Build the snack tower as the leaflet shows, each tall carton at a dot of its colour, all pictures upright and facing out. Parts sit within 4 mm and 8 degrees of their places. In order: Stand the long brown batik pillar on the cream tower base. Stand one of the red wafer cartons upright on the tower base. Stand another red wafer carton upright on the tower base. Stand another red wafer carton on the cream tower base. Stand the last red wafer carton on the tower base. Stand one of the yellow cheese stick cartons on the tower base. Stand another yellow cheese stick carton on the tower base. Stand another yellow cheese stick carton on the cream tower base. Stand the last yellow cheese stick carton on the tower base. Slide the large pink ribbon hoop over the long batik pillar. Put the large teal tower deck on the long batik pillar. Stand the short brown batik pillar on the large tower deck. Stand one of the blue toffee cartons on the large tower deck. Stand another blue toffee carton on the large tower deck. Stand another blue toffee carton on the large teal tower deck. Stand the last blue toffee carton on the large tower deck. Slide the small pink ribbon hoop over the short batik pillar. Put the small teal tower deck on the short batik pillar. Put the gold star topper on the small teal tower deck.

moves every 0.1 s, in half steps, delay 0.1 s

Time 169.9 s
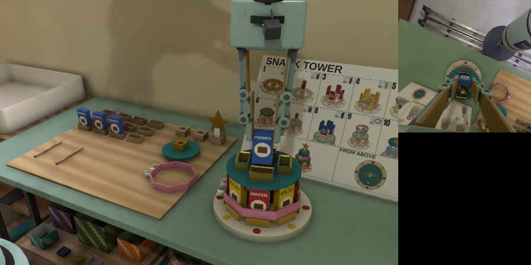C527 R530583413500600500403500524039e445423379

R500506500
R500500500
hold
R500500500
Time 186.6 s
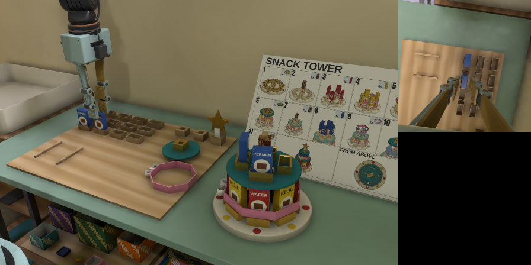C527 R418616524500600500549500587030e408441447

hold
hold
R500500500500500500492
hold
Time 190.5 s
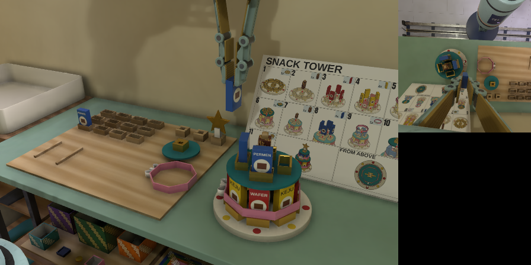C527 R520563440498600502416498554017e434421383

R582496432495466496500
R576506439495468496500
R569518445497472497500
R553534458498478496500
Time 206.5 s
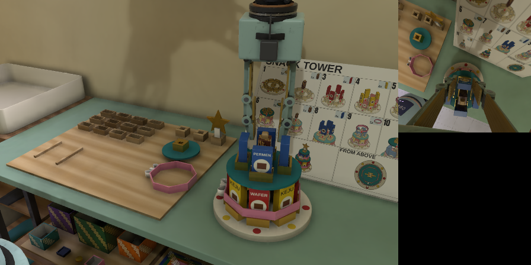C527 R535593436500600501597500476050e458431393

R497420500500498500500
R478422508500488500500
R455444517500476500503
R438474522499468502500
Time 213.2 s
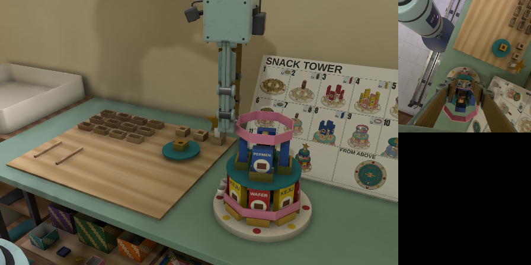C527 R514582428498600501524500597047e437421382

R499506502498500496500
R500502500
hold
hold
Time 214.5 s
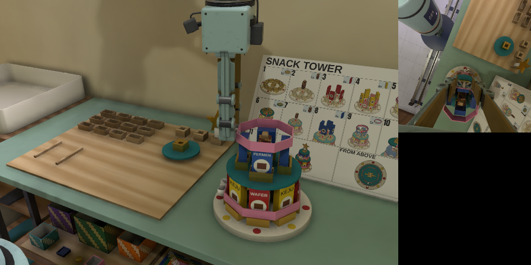C527 R515587428500600500524500597047e440422384

R500504500
hold
hold
R500508500
R500516500
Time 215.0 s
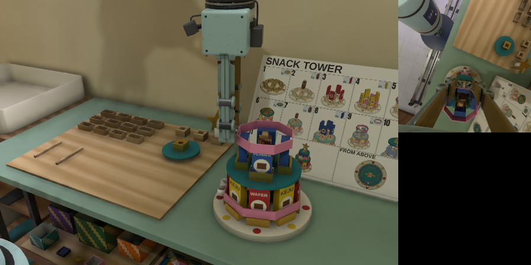C527 R515587428500600500524500597047e440422384

R500528500
R498536499
R500540500
R500536500
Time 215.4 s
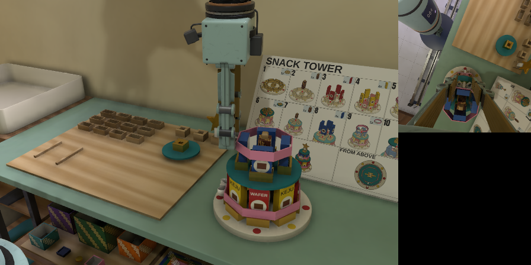C527 R514593428500600500524500597047e443424386

R499524502
R499516502
R500506500
hold
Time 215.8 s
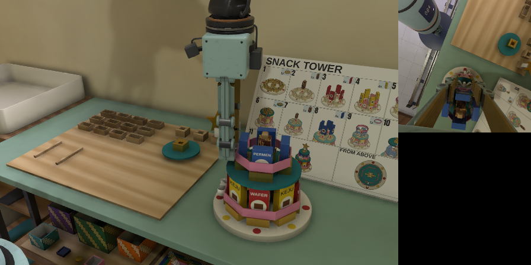C527 R514598428499600500524500597047e447425389

hold
hold
R500500500500500500511
hold
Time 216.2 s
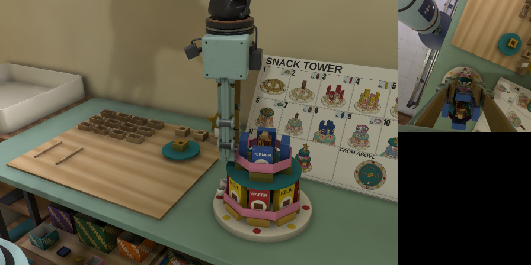C527 R514598428500600500524500597047e447425389

hold
hold
hold
R500488500
R499472502
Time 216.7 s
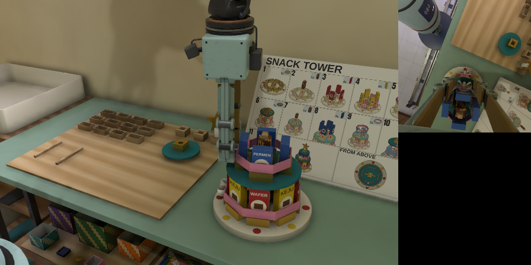C527 R514598428500600500524500597058e447425389

R491452514500502500500
R485444531500504500497
R469464560500508500500
R457494584499510502500
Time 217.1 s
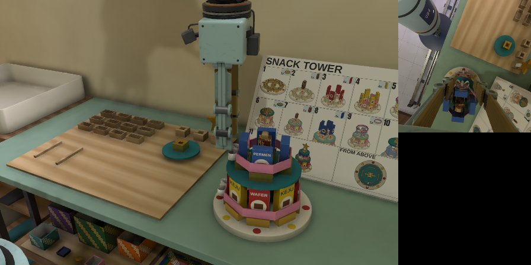C527 R513590431500600500526500597058e441423386

R451522597500512503500
R450530596502512501500
R449534593503512503500
R451536594504512501497
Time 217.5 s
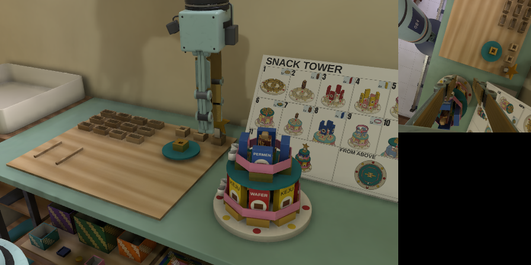C527 R504592449500600499534501594055e439424395

R452538593504512501500
R451538591504512501500
R453540588505510504500
R458544582505510504500
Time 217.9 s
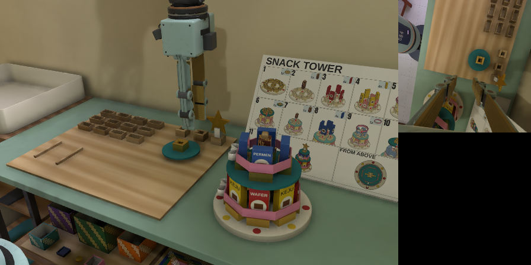C527 R494599468501600498542501591052e440428408

R463550573506508502500
R466554563504508501500
R475556547504506501500
R485560531
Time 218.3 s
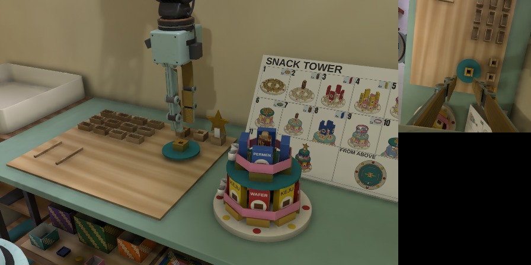C527 R486608483501600498547501588052e441434422

R491546514506502502500
R496532505
hold
R501506498
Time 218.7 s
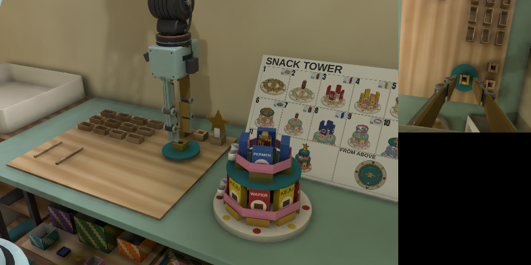C527 R484618487500600499549501587052e444439429

hold
hold
R500508500
R500518500
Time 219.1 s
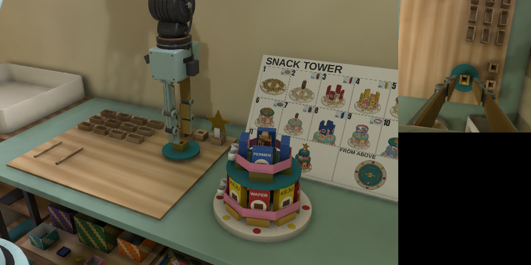C527 R484619487500600500549500587052e445439429

R502530501
R500534500500500500485
R500530500
R500520500
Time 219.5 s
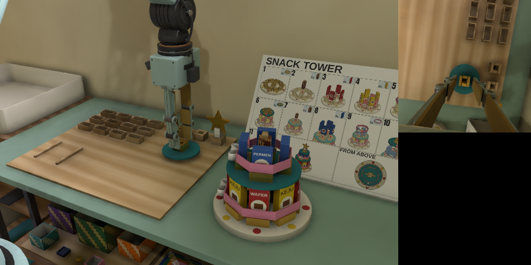C527 R484624487499600500549500587052e447441432

R500510500
hold
hold
R500498500500500500492
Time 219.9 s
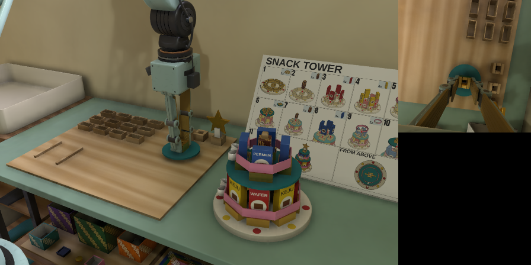C527 R484627487499600500549500587037e448443434

hold
hold
hold
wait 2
R500488500
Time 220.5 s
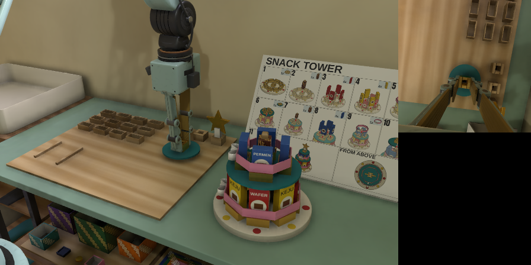C527 R484626487499600500549500587032e448442434

R500470500
R500440500
R500416500
R500398500
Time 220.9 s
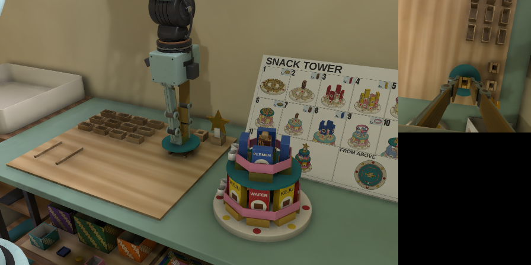C527 R484618487500600501549499587032e445439430

R503394497
R514396483497510500500
R527404468497520500500
R538428451499530502500
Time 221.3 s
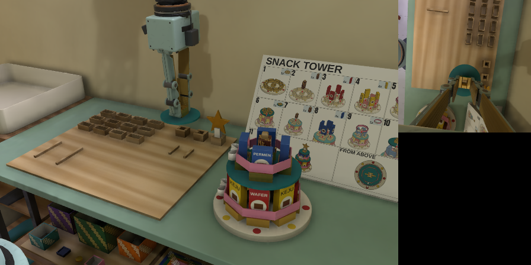C527 R486597485501600501553499585032e437431417

R547448440499534502500
R553464435499538502500
R552472434497538500500
R551480435496538499500
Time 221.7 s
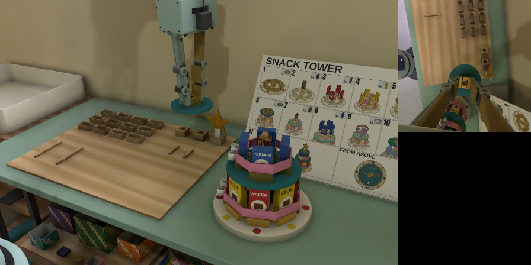C527 R495586473499600502572499569032e436426404

R551482435496538499500
R552484434496540499500
R552484434497540497500
R551484435497538497500
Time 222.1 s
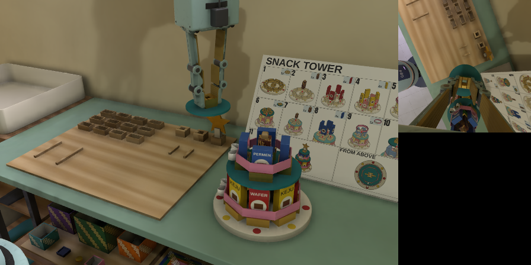C527 R505582459499600502588500547032e437424397

R551484435497538497500
R551486435496538499500
R552486434497538500500
R551488435497538500500
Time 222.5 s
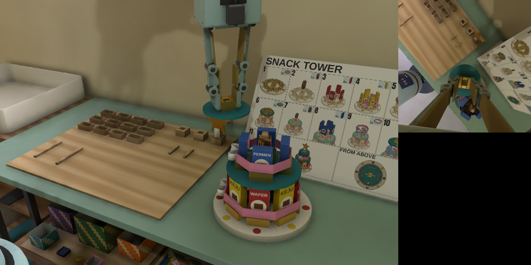C527 R515579446499600502598501522032e439423390

R551488435497540497500
R551490435497540497500
R551492435497538497500
R548500438497534500500
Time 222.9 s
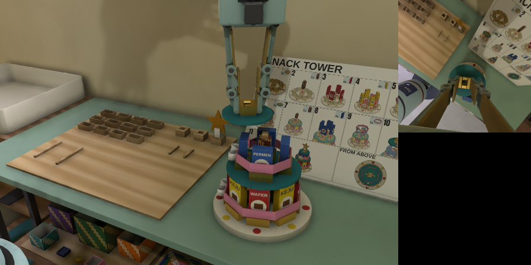C527 R526576433499600502600501494032e442423385

R540510448496530499500
R527518468496520499500
R511520486497510497500
R503514497
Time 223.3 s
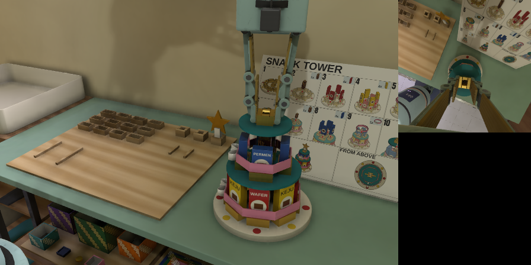C527 R533578424499600502597502476032e447424382

hold
hold
hold
R500504500
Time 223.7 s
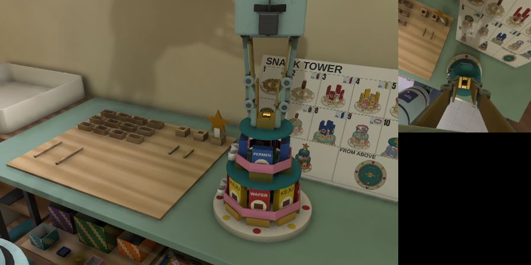C527 R533579424500600501597500476032e447424383

R500508497
R500514497
R498514499
R498518499
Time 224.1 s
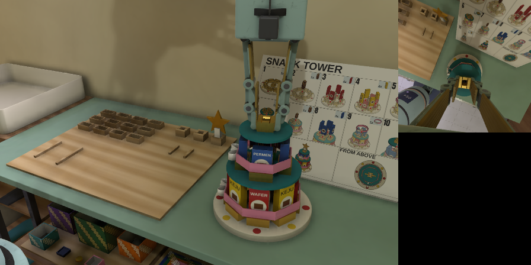C527 R533581424500600501597500476032e448425383

R498518499
R500516500
R500512500
R500508500
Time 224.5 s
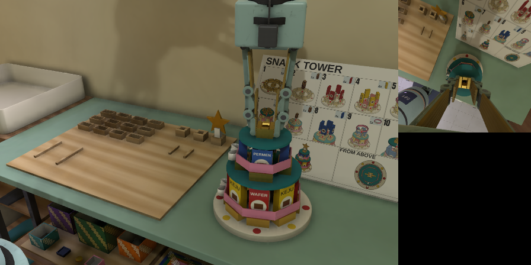C527 R533585424500600501597500476032e450425384

hold
hold
R500502500500500500512
hold
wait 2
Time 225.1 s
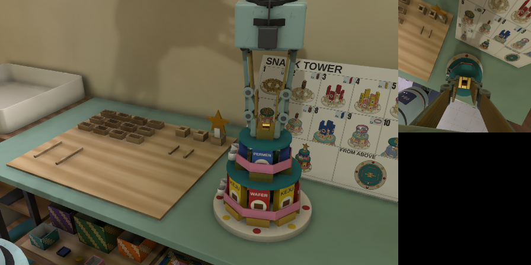C527 R533585424500600501597500476033e450425384

hold
hold
R500494500
R500480500
R497456503500498500500
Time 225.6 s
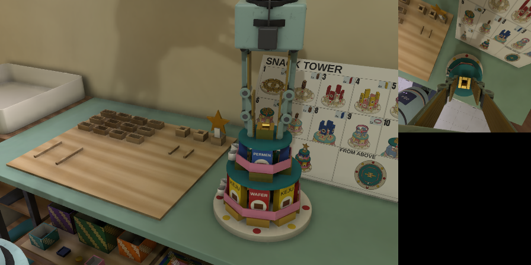C527 R533585424500600501597500476045e450425384

R496432507500496500500
R492430525500488500500
R486450551500474500500
R482480573499464502497
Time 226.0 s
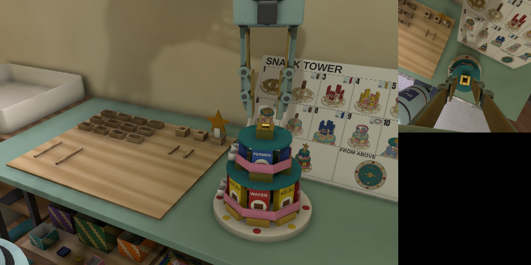C527 R532573425501600501598500480045e443423382

R478500580499462502500
R478512580500462500497
R478518580502462501500
R478522580502462501500
